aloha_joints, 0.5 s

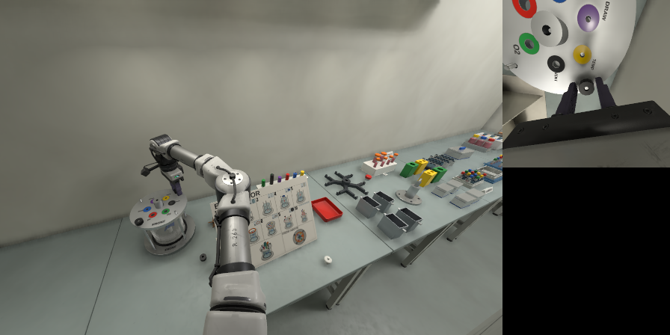R joints 22 95 -89 59 -86 94 -79, 892 88 197, -1 0 -100, 90 44 -1, 35. Torso joints 687. Base. Camera 253 -30 697, 78 -28 -56, -34 -94 0
[0.382, 1.653, -1.551, 1.027, -1.506, 1.635, -1.382, 0.32, 0.687, 0.000, 0.000, 0.000]

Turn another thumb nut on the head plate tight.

[0.382, 1.651, -1.547, 1.027, -1.511, 1.638, -1.911, 0.19, 0.687, 0.000, 0.000, 0.000]
